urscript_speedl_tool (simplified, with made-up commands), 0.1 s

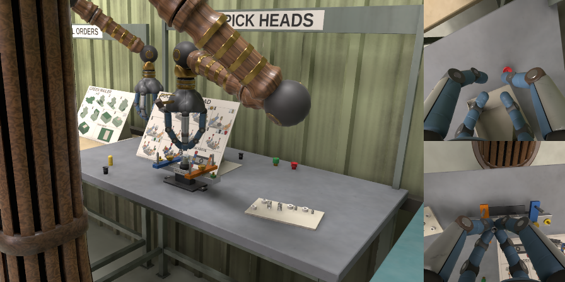R -78 339 1206, 0 100 0, -5 0 100, 10, tips 0 -15 179, 14 0 179, 0 14 179, -14 0 179. L -283 369 1780, 0 100 0, 30 0 95, 42, tips 0 31 179, 31 0 178, 0 -30 179, -30 0 179. Base. Camera 507, 1 26 96, 100 -3 0

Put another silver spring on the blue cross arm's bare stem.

right: speedl(in_tool([0.169, 0.139, 0.010, 0.01, 0.02, -0.16]), a=5)
right: rq_move(255)
right: set_thumb([0.000, 0.000, 0.000])
right: set_index([0.000, 0.000, 0.000])
right: set_middle([0.000, 0.000, 0.000])
right: set_ring([0.000, 0.000, 0.000])
left: speedl(in_tool([0.000, 0.000, 0.000, 0.00, 0.00, 0.00]), a=5)
left: rq_move(200)
left: set_thumb([0.000, 0.000, 0.000])
left: set_index([0.000, 0.000, 0.000])
left: set_middle([0.000, 0.000, 0.000])
left: set_ring([0.000, 0.000, 0.000])
set_base([0.000, 0.000, 0.00])
